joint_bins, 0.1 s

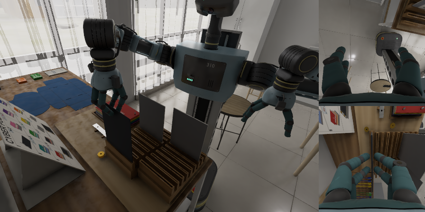R joints 115 22 -100 62 -69 101 50, 559 -139 276, 0 0 -100, -98 18 0, 8, tips 18 -12 131, 19 12 131, -19 12 131, -19 -12 131. L joints 127 91 -94 141 -63 111 -35, 273 299 233, 0 0 -100, 0 -100 0, 112, tips 19 66 131, 19 -66 131, -19 -66 131, -19 66 131. Torso joints 633. Base. Camera 854 209 576, -72 -42 -55, -53 85 5

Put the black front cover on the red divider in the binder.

128 129 128 129 128 128 128 18 128 128 128 128 128 128 128 128 128 128 128 128 128 128 128 128 128 128 128 255 128 128 128 128 128 128 128 128 128 128 128 128 128 128 128 128
